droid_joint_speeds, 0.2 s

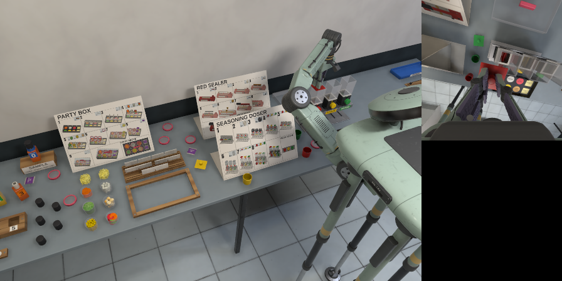R joints -37 120 72 87 -121 -108 -73, 687 -118 1097, -1 0 -100, 24 -97 0, 14. Torso joints 611. Base. Camera -394 878 2107, 65 -25 -72, -36 -93 0

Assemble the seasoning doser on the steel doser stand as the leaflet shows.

[0.52, -0.13, 0.11, -0.47, 0.29, -0.11, -0.01, 0.90, -0.006, 0.000, 0.000, 0.00]
